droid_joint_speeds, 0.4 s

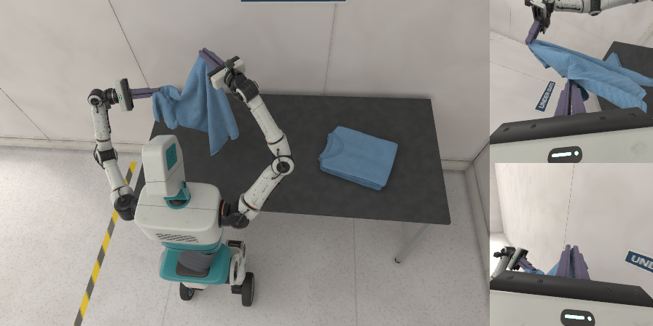R joints 149 37 -85 65 -58 56 5, 483 -109 1599, 71 70 -4, 70 -71 0, 7. L joints 82 36 -16 83 -64 80 -79, 483 135 1382, 20 -98 -4, -51 -7 -86, 4. Torso joints 313. Base. Camera -527 -461 2553, 50 14 -86, 11 -99 -9

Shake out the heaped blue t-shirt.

[-0.06, 0.16, 0.01, 0.14, 0.01, -0.01, -0.06, 0.94, 0.22, 0.06, -0.07, -0.03, -0.15, -0.12, 0.85, 0.96, 0.001, 0.000, 0.000, 0.000]
